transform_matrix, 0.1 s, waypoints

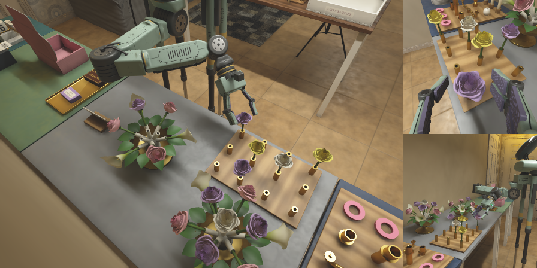R 549 390 128, 53 56 -64, 72 -69 0, 76. Base. Camera 1110 440 737, -58 -21 -79, -31 95 -3
matrix: 0.443 0.724 0.529 0.549 0.464 -0.690 0.556 0.390 0.768 0.000 -0.641 0.128; gripper: 0.076
base: 0.000 0.000 0.000

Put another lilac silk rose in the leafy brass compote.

matrix: 0.444 0.725 0.527 0.553 0.470 -0.689 0.552 0.392 0.763 0.002 -0.647 0.122
